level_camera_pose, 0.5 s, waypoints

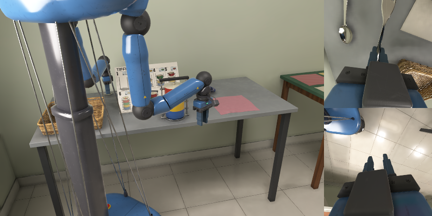R 179 612 1157, -1 100 0, 74 0 68, 30. L -412 647 1723, -1 100 0, 32 0 -95, 10. Base. Camera 715, -2 42 91, 100 4 0
R545653539499600500574500568030 L397662681499600500532500405010 B500500500

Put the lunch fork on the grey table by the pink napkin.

R506651556493600505567501575030 L375651669499600500476500403000
